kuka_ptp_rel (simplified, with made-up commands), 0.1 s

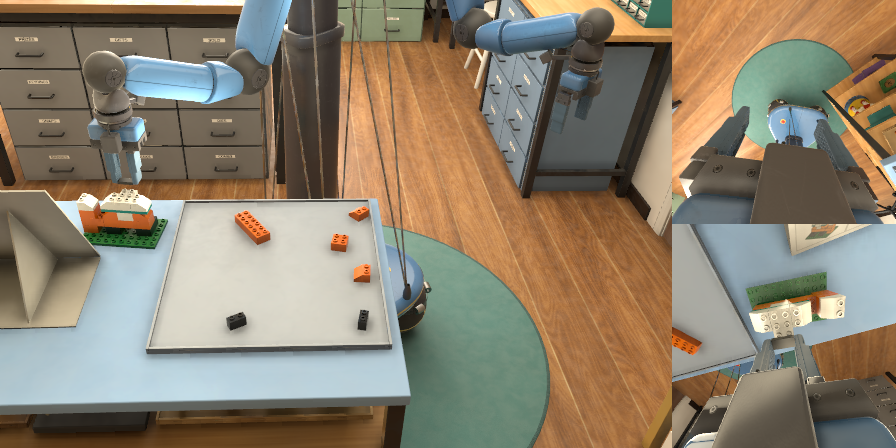R joints 91 16 96 0 -112 -44, 74 -662 987, 0 0 -100, -73 -69 0, 31. L joints 0 21 92 0 -113 0, 550 217 1007, 0 0 -100, 0 -100 0, 94. Torso joints 794. Base. Camera 1158 -1093 1698, -58 55 -60, 67 74 2

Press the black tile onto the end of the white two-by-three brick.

R: PTP_REL {A1 0.09, A2 -0.06, A3 -0.32, A4 0.02, A5 0.37, A6 -0.08}
R: GRIP(21.4)
L: PTP_REL {A1 -0.01, A2 -0.06, A3 0.13, A4 -0.01, A5 -0.05, A6 0.01}
